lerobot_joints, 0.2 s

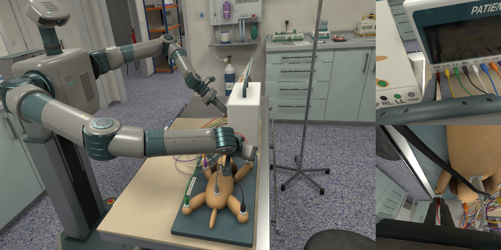R joints 79 21 -89 48 126 -52 -63, 845 -59 87, 22 70 -68, -95 30 0, 11. L joints 98 56 -124 110 32 -46 -94, 719 361 73, 70 0 -71, 0 -100 0, 11. Torso joints 685. Base. Camera 899 -872 641, -29 85 -44, 96 27 -10
{"right_j1.pos": 79.1, "right_j2.pos": 21.1, "right_j3.pos": -89.2, "right_j4.pos": 47.8, "right_j5.pos": 126.0, "right_j6.pos": -51.7, "right_j7.pos": -63.5, "right_grip.pos": 8, "left_j1.pos": 97.8, "left_j2.pos": 56.1, "left_j3.pos": -124.1, "left_j4.pos": 109.6, "left_j5.pos": 32.2, "left_j6.pos": -45.7, "left_j7.pos": -93.9, "left_grip.pos": 8, "t1.pos": 684.5, "forward.pos": 0.0, "left.pos": 0.0, "turn_left.pos": 0.0}

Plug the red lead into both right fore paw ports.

{"right_j1.pos": 79.0, "right_j2.pos": 20.8, "right_j3.pos": -89.4, "right_j4.pos": 47.3, "right_j5.pos": 125.8, "right_j6.pos": -51.9, "right_j7.pos": -63.4, "right_grip.pos": 0, "left_j1.pos": 97.6, "left_j2.pos": 56.0, "left_j3.pos": -123.8, "left_j4.pos": 109.2, "left_j5.pos": 31.7, "left_j6.pos": -45.6, "left_j7.pos": -93.6, "left_grip.pos": 0, "t1.pos": 684.3, "forward.pos": 0.0, "left.pos": 0.0, "turn_left.pos": 0.0}
